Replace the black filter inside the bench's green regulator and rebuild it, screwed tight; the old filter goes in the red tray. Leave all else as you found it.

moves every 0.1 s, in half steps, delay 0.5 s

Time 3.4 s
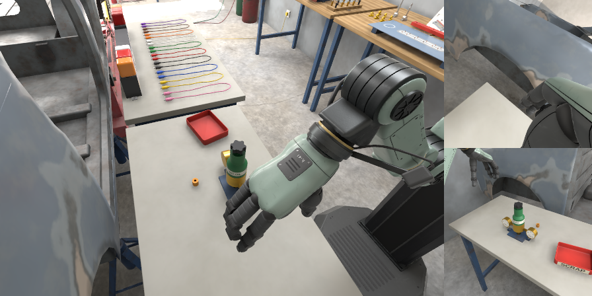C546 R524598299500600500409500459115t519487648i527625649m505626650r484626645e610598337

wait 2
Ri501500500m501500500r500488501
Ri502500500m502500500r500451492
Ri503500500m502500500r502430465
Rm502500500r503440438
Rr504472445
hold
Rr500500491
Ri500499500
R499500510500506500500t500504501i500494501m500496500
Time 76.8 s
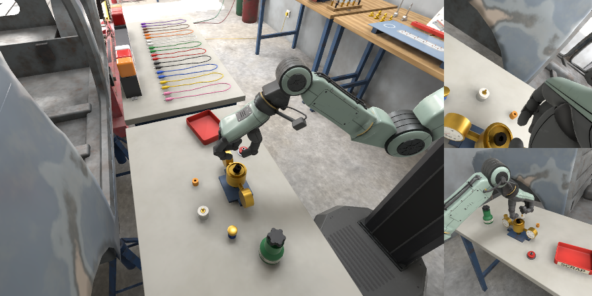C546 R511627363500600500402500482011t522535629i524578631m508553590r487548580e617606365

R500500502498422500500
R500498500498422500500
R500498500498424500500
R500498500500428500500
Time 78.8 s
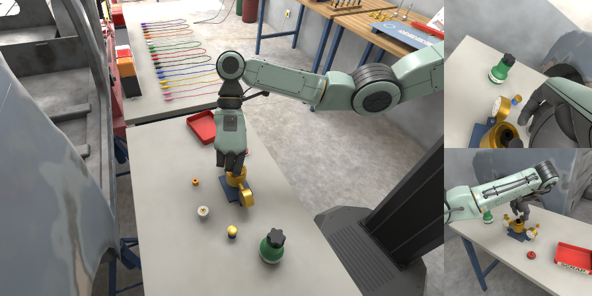C546 R511633360500600500496500400011t522535629i524578631m508553590r487548580e591581374

Ri500499500
Ri500496501
hold
Ri500496501
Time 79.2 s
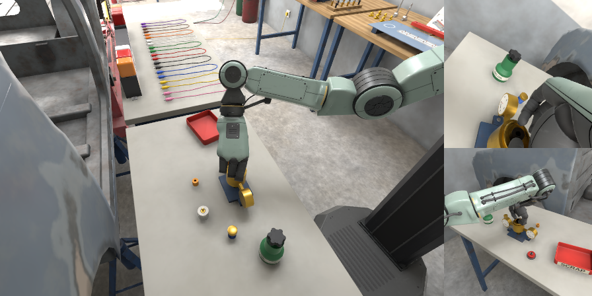C546 R511637359500600500496500400011t522535629i524578630m508553590r487548580e592582374

Ri500495500
hold
Ri500495500
Ri500500501
Rt500504499i500498499m500500498r500500499
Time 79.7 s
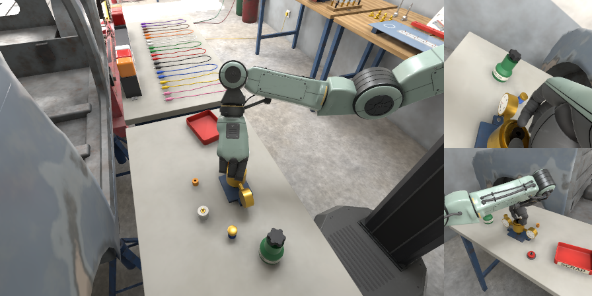C546 R511637359499600500496500400010t522534629i524575630m508553590r487548580e592582374

Rt501508497i501495497m500499496r500500496
Rt501509496i501493496
R502500500t501508497m500500496r500500496
R500498500500502500500i502492497m500500496r500500497
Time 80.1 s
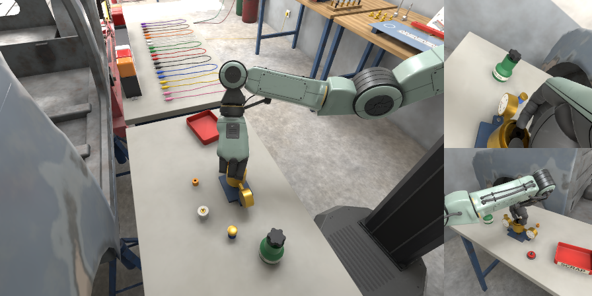C546 R511637359499600500496500400008t522535629i524571630m508553590r487548580e592582374

R500496500500512500500m500500496r500500497
R500494500500524500500t501508497m500500496r500500497
R500492500500528500500t501509497i501491496m500500496r500501497
R500492500500530500500
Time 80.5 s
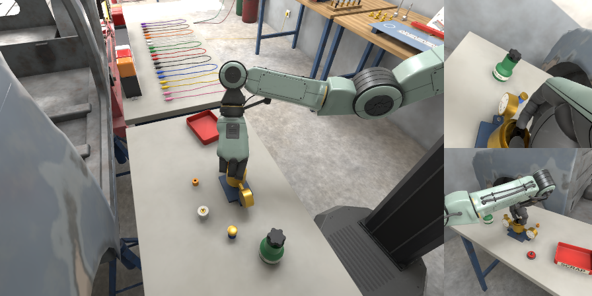C546 R511637360500600500496500400005t522537628i524570630m508552586r487548576e592582374

R500492500500530500500m500500496r500501497
R500492500500530500500
R500492500500530500500
R500492500500526500500m500502499r500501498
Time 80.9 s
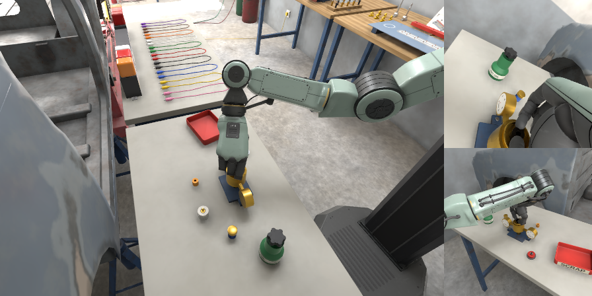C546 R511637360500600500484500401004t522538628i525570631m508552581r487548573e596587374

R500494498500516500500
hold
Rt501510496r500502499
hold
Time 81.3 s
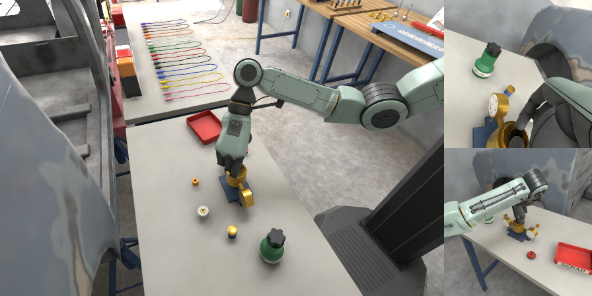C546 R511635359500600500465500406004t522537629i525569631m508552577r487549570e600591373

hold
R500494500t501509496i501493496
R500490500t501508496
R500486498
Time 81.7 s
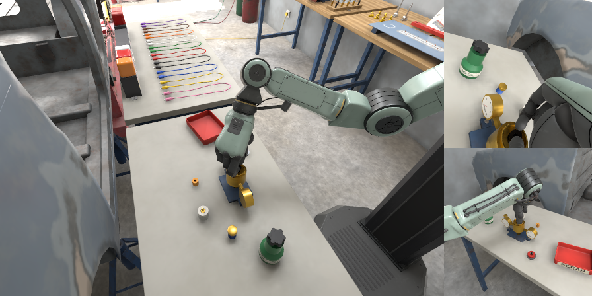C546 R511635360500600500453500412005t522537629i525569631m508554576r486550568e603595372

R500488500t501505498i501496499
R500490500t500502500
Rt499498503i499503504m500498514r500496513
R500498500t499501503i499500503
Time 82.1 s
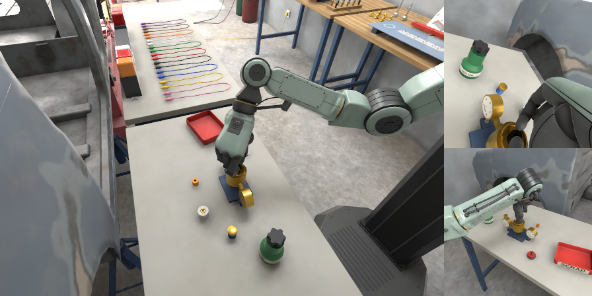C546 R511634360500600500453500412005t522537629i524569631m508554576r486552567e603594372

Rt499503502
Rt500505500
Rt500502500
Rt500500499i500499499
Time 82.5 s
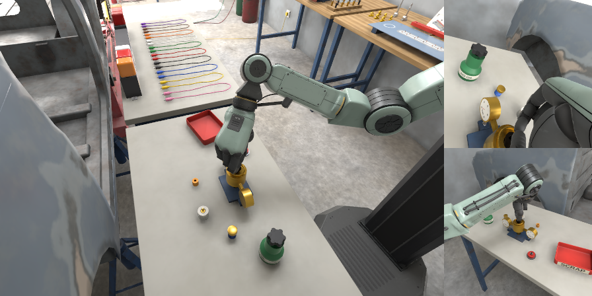C546 R511631359500600500453500412000t523545626i526562628m508554576r486552567e603594372

Rt500495500i499504500
Rt500490500i498512500
Rt500488500i498516500
Rt500490500
Rt500495500
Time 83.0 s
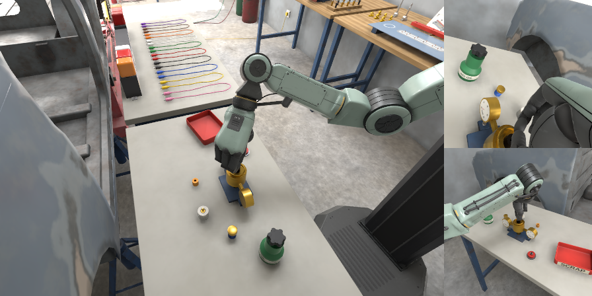C546 R511631359500600500453500412000t522547629i525563631m508552590r487548580e603594372

hold
hold
hold
hold
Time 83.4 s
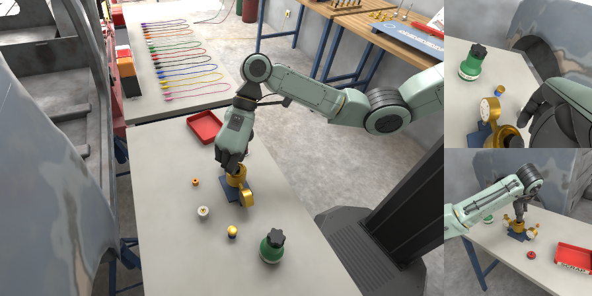C546 R511631359500600500453500412011t522535629i523578631m508552590r487548580e603594372

R498512502
R496526504
R496528502
R498522500
R500512500
R500504500
hold
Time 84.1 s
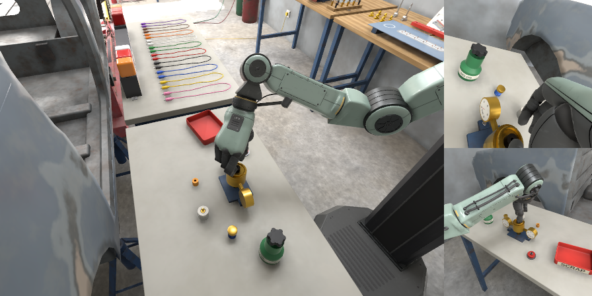C546 R511633360500600500453500412013t522533629i523580631m508552590r487548580e603594373

Rt500502500i500498500
Rt500505500i500495500
hold
Ri500496501
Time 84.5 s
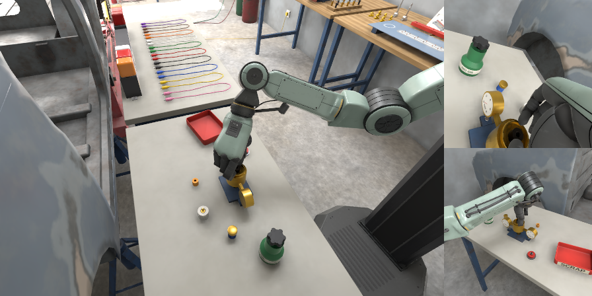C546 R510637360500600500453500412013t522533629i523579630m508552590r487548580e603594373

Rt500497500i500496501
Ri500495501
Ri501495500
Ri501495500
Ri501495500
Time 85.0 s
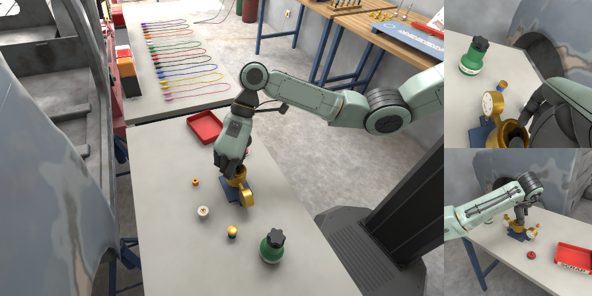C546 R510637360500600500453500412008t522537629i524576630m508552590r487548580e603594373

Rt501502499i500498499m500500499
Rt501506498i501496497m500500497r500501497
Rt501509496i501493495m500499496r500500496
Rt501509497i502492496m500500496
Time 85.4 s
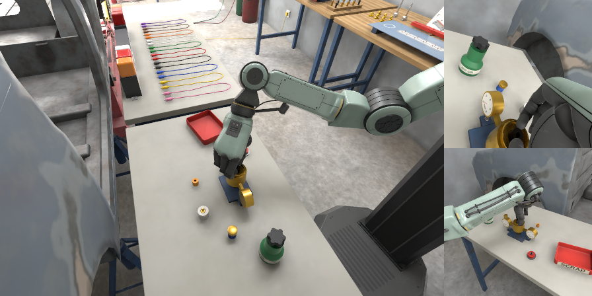C546 R510637360500600500453500412008t522534629i524570631m508552590r487548580e603594373

Rt501509497i502490495m500500496r500500497
Rm500500496r500500497
Rm500500496r500500497
Rm500500496r500501497
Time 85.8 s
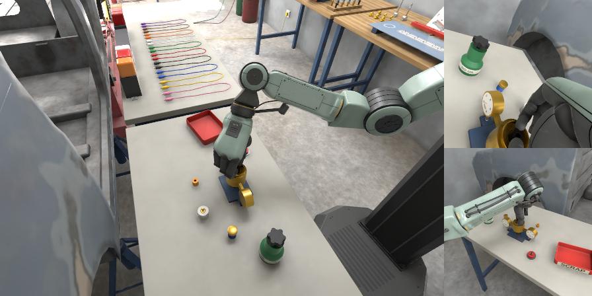C546 R510637360500600500453500412005t522536628i525569630m508552588r486549578e603594373

R500500500500502500500m500500496r500501497
R500498500500516500500
R500498500500530502500m500501497r500501497
R500496498500536502500
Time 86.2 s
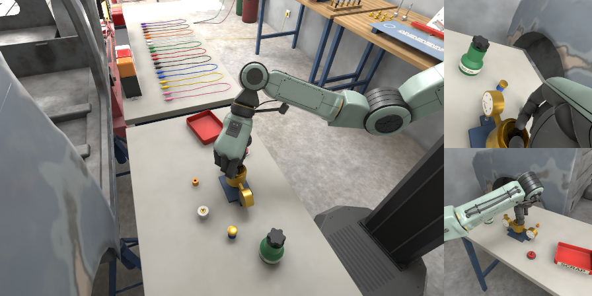C546 R510637360500600500453500412004t522537629i525569631m508552583r487549574e603594373

R500496500500536500500
R500494500500536500500m500501499r500501498
R500494500500534500500
R500496500500520500500
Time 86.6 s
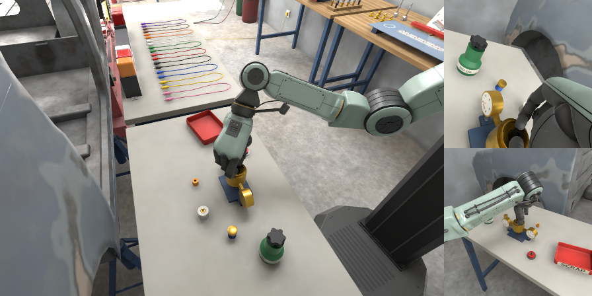C546 R510637360500600500446500416004t522537629i525569631m508552578r486550571e606597372

hold
hold
hold
R500498500500516500500
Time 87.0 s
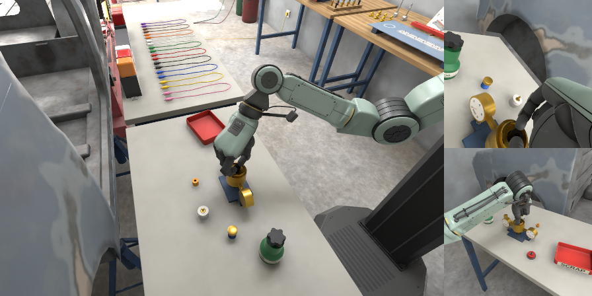C546 R510636360500600500427500432005t523537629i525569631m508553577r486551568e610601370

R502496500500532500500
R502494500502536500500
R502494502502536500500
R500494502500536500500
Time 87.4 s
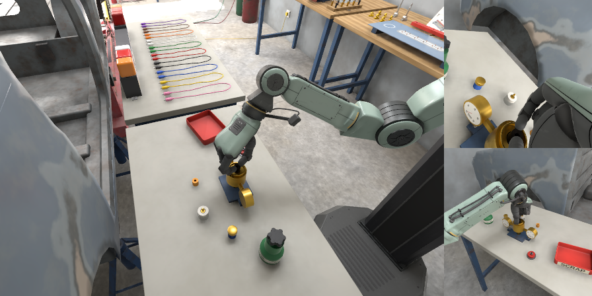C546 R510636360500600500421500438005t523537629i525569631m508554576r486551567e612602369

R500494502500534502500
R500496500500520502500
hold
hold
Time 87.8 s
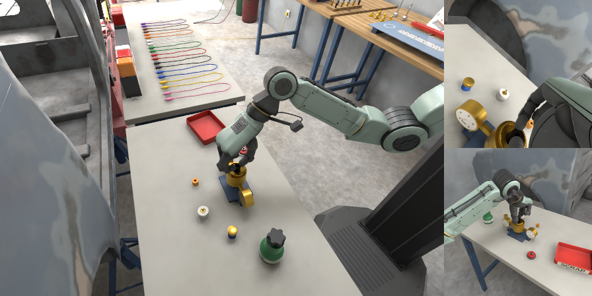C546 R510634360500600500408500461005t523537629i525569631m508554576r486551567e616605366

hold
R500490500
R500478500500502498500
R500468502500506498500
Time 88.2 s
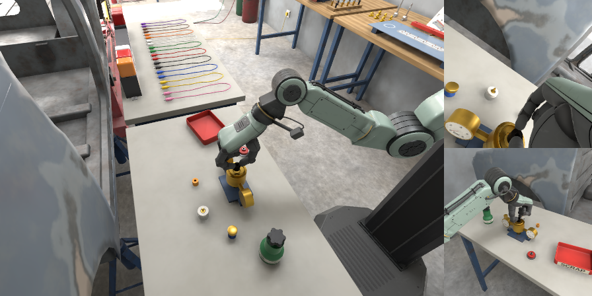C546 R510634361499600500403499476005t523537629i525569631m508554576r486551567e619607364

R497464510500508500500
R491478527500510500500
R484494547500512500500
R476506568500514500500
R468510585502516500500
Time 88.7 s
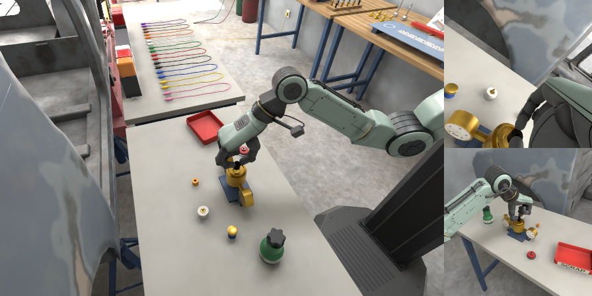C546 R510631361500600500403500477005t523537629i525569631m508554576r486551567e617606364

R467514595502518500500
R467514597500520500500
R467514597500520500500
R465512597502520502500
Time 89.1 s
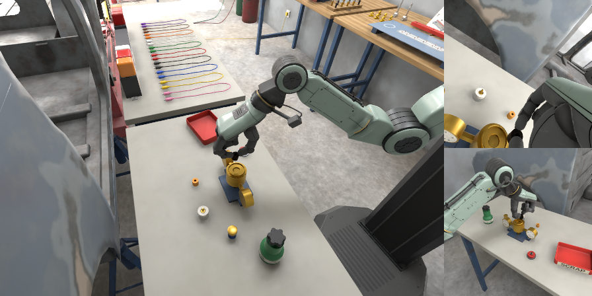C546 R508627368500600500401500485005t523537629i525569631m508554576r486551567e614604368

R465514597502518502500
R465514595502518502500
R468514591502520502500
R470518586502518500500t500509495i501491496
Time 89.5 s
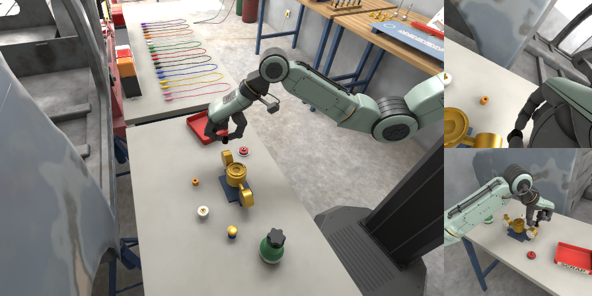C546 R500630389501600499400501499005t523537629i525569631m508554576r486551567e608598375

R475532572502516500500
R481546556502516502500
R487546537502512502500
R492534523502510502500
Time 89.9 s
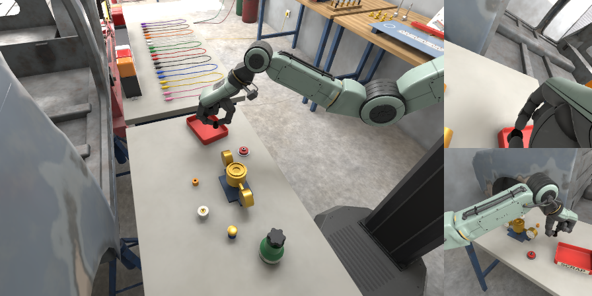C546 R493633410501600500401501513005t523537629i525569631m508554576r486551567e602590384

R495518510
hold
hold
hold
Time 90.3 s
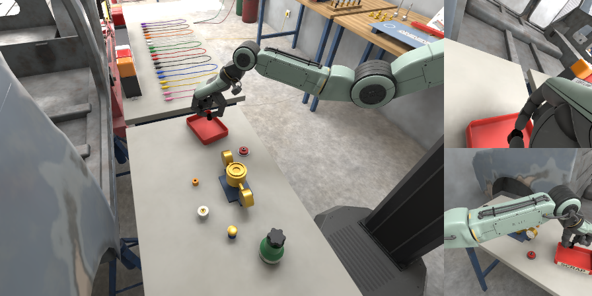C546 R488641425501600500403501525005t522537629i525569632m508554576r486551567e597582390

R498518500
R494534501
R496538502
R498534502
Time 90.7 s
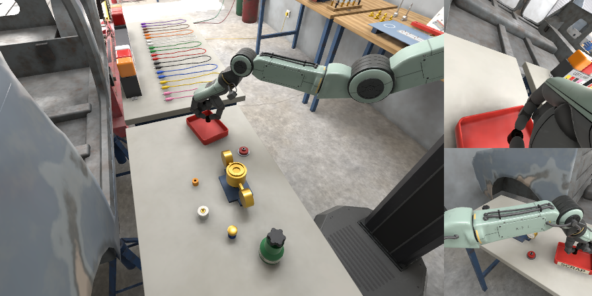C546 R487645427500600500404500528005t522537629i525569632m508554576r486551567e596582390

R500528500
R500520500
R500510500
hold
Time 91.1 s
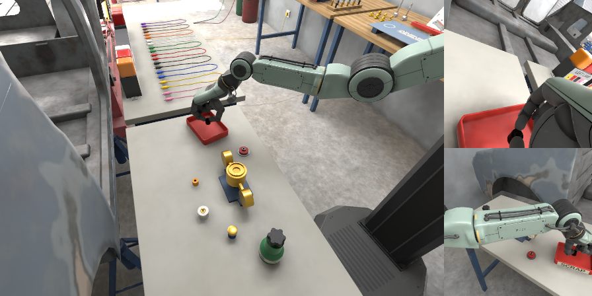C546 R486649427500600500404500528005t522537629i525569632m508554576r486551567e595579391

hold
Rt501504498i501495497
Rt500500501i500499500
Rt500499500i500501500
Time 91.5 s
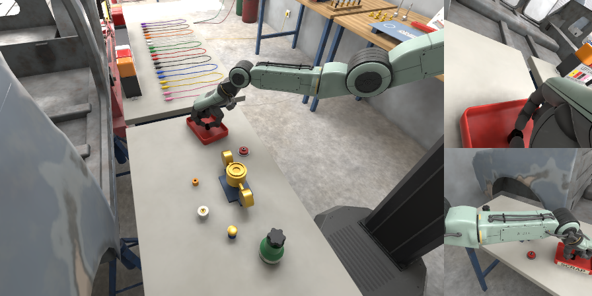C546 R486655427500600500404500528005t522537629i525569632m508554576r486551567e593577391

hold
Rt500498500i500502500
Rt500498500i500502500
Rt500495500i499505500m500500501r500500501
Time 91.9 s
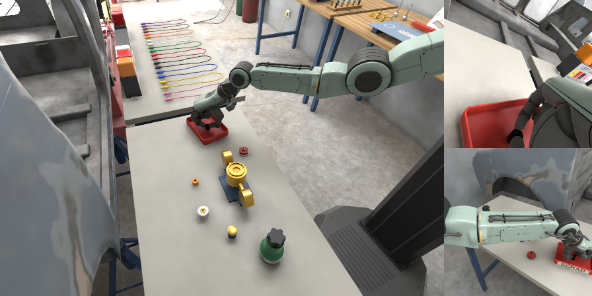C546 R486655427500600500404500528005t522537629i525569632m508554576r486551567e593577391

Rt501498500i499507500m500499506r500498506
Rt501500500i499505499m500498509
Rt500503500i499502499m500498509r500499506
R500490498t500499500i499504499m500500507r500499507
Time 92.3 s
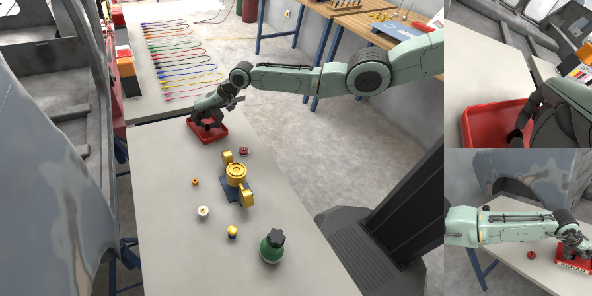C546 R486655427500600500404500528007t522536629i525570632m508554576r486551567e593577391

R500472498500496500500
R499468492500494500500t500498500m500501503r500499504
R498478478500492500500
R496488453498486500500r500500501
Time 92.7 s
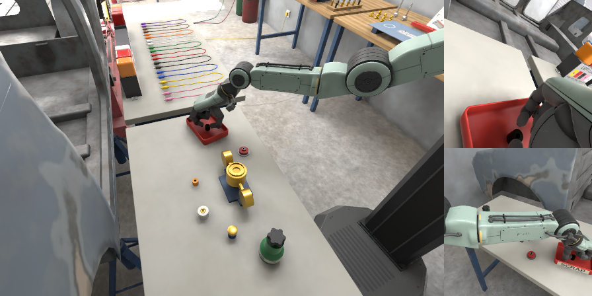C546 R486655427500600500404500528011t522534629i524577631m508552585r486549573e593577391

R492490429500480500500
R490490413500478500500
R489490401500476500500
R487488396500474500500
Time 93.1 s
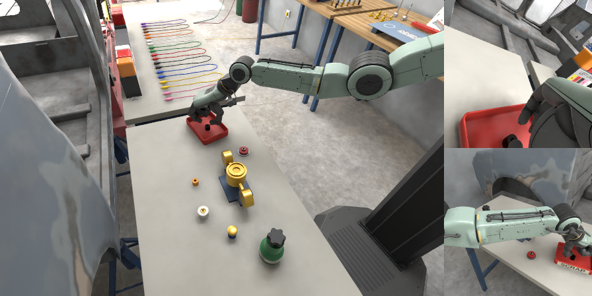C546 R486650425500600500403500524015t522533629i523580630m508553589r487548579e595580390

R489490397498472500500
R489490399498472500500
R487488398498474500500
R487490400498474500500
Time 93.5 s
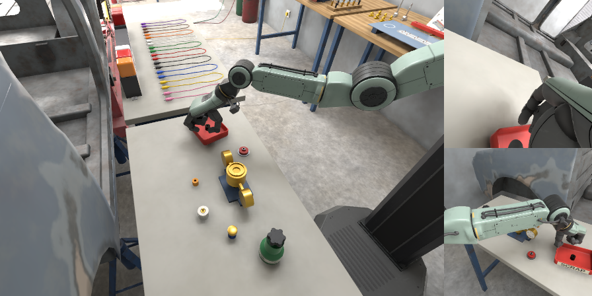C546 R483647407500600501400500508015t522532629i523580630m508553590r486548580e596584383

R488494407500476500500
R493504425500480500500
R495512447498486500500
R497510470498492500500
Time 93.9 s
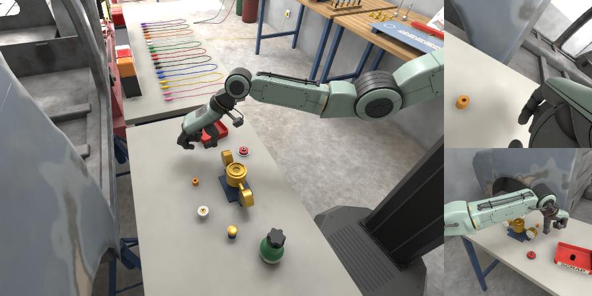C546 R481645384500600500401500487015t522532629i523580630m508553590r486548580e595585375

R499504488
hold
hold
R498514496
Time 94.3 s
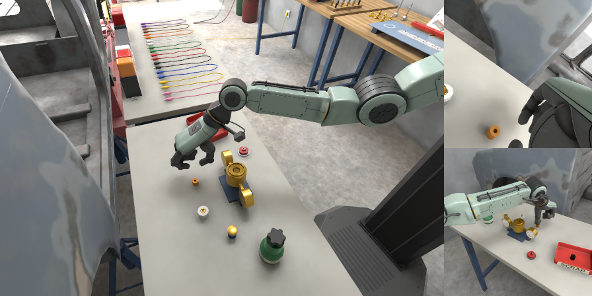C546 R479645368500600501404500473015t522532629i523580630m508553590r486548580e593584370

R497530490
R497536488
R499536490
R501530494
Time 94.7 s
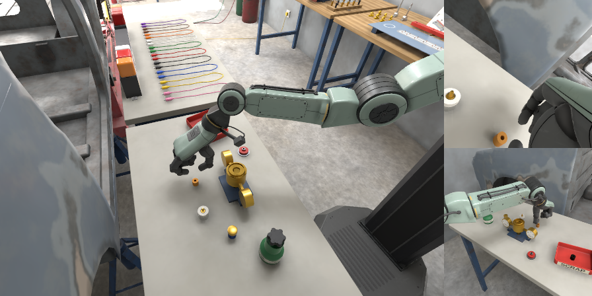C546 R479646366500600500404500471015t522532629i523580630m508553590r486548580e592583369

R500520498
R500508500
hold
hold
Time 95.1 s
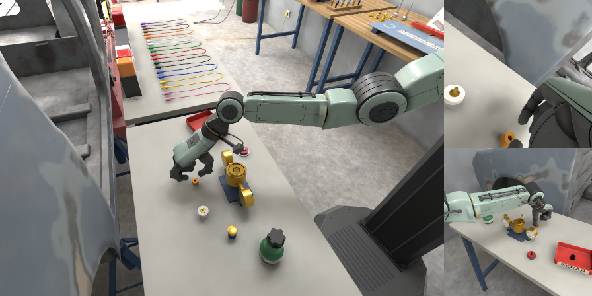C546 R478654363500600500404500471015t522532629i523580630m508553590r486548580e590581368

Rt500502500i500498500
Rt500505500i500495500
hold
Ri500495500
